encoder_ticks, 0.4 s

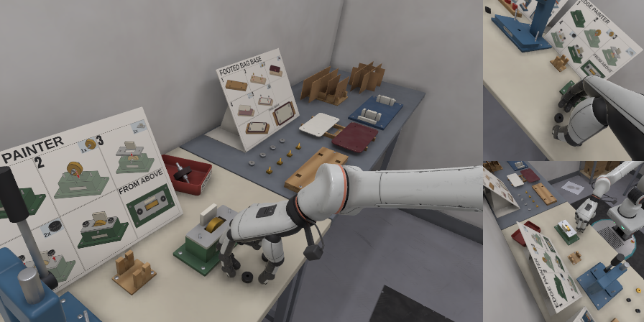R joints 6 -2 124 27 34 -63, 568 27 29, 0 0 -100, 93 37 0, 46, tips 22 34 177, 33 102 179, 9 100 178, -14 57 94, -30 55 85. Torso joints 328. Camera 283 455 643, 52 -66 -54, -75 -66 8
2119,2020,3461,2350,2433,1331,46,22,34,177,33,102,179,9,100,178,-14,57,94,-30,55,85,328

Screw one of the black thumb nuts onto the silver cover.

2119,2027,3470,2373,2417,1315,30,22,42,177,33,91,178,9,93,178,-14,57,94,-30,56,84,328
